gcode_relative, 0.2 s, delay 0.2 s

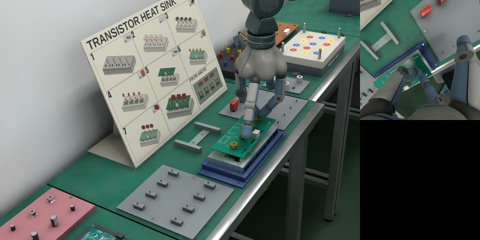R 409 191 84, 0 0 -100, -96 -29 0, 0, tips 0 -7 157, 113 0 147, 0 8 157, -112 0 147. Camera -91 1048 659, 56 -65 -51, -78 -62 -6

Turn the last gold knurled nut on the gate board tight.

G91 G1 X0.0 Y0.0 Z0.0 A0.1 B0.0 C-24.0 S0.0
M100 (index) -4.2 0.0 2.0
M100 (ring) 3.1 0.0 2.0
